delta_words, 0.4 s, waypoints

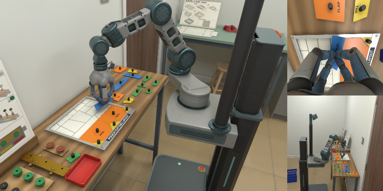R -173 571 882, 0 100 0, 36 0 -93, 6, tips 0 -12 157, 14 0 157, 0 13 157, -12 0 158. Base. Camera 634, 2 53 85, 100 -3 0

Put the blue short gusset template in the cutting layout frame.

R left 7 down 21 near 15 ccw 11 close 6t500513492i478500486m500478487r523500486 B500500500
